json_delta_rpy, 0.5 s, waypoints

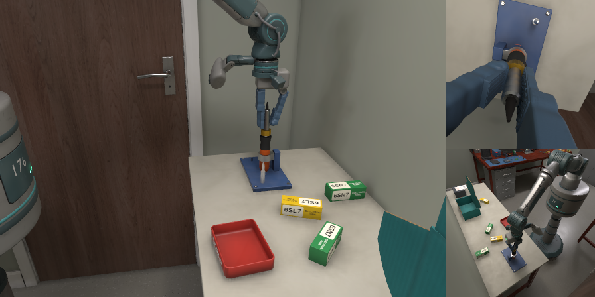R 741 134 164, 0 0 -100, -98 20 0, 16. Camera 422 -656 478, 22 88 -42, 97 -25 -1

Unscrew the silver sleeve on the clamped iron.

{"arm": {"position": {"x": 2.8, "y": -8.6, "z": 0.5}, "rotation": {"roll": -0.2, "pitch": 0.4, "yaw": 67.0}, "grip": 0.00}}
